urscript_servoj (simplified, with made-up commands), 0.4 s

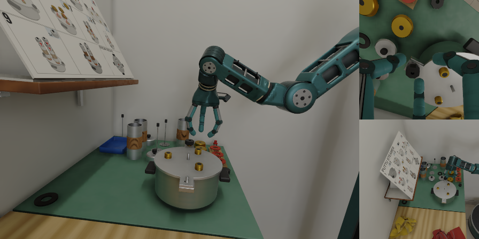R joints -2 37 79 -43 -111 -104, 566 -55 162, 2 0 -100, 3 100 0, 47, tips 0 -32 152, 28 16 152, -28 16 152. Torso joints 726. Base. Camera 632 569 341, 2 -97 -22, -100 -4 7
servoj([-0.0300, 0.6466, 1.3807, -0.7551, -1.9407, -1.8192])
rq_move(173)
set_thumb([0.000, -0.032, 0.152])
set_index([0.028, 0.016, 0.152])
set_middle([-0.028, 0.016, 0.152])
set_torso([0.726])
set_base([0.000, 0.000, 0.0000])

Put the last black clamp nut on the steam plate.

servoj([-0.0050, 0.3174, 1.8110, -0.6925, -1.8377, -2.0964])
set_base([0.000, 0.000, -0.0001])
